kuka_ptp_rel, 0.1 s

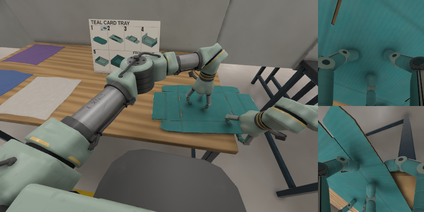R joints 103 61 -117 133 -143 76 111, 452 -265 805, 42 6 -91, -58 79 -21, 46, tips 0 -30 133, 28 16 133, -26 15 132. L joints 89 -9 -91 52 -125 108 6, 558 -100 818, 0 0 -100, 93 -36 -1, 54, tips 0 35 146, 30 -17 147, -31 -17 147. Torso joints 244. Base. Head 10 48. Camera 101 12 1278, 65 12 -75, 18 -98 0

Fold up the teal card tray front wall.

R: PTP_REL {A1 0.42, A2 -0.06, A3 0.26, A4 -0.11, A5 0.63, A6 0.26, A7 -0.41}
R: GRIP(44.3)
L: GRIP(54.9)
